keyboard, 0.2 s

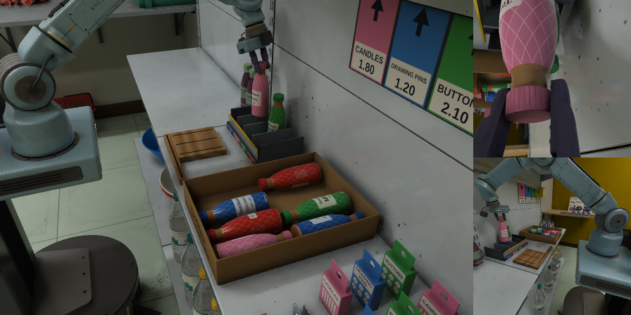R 85 393 1124, 28 92 -28, 71 0 71, 31. Camera 641, 0 54 84, 100 1 0

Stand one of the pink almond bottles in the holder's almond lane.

> d19 f2 w8 x9
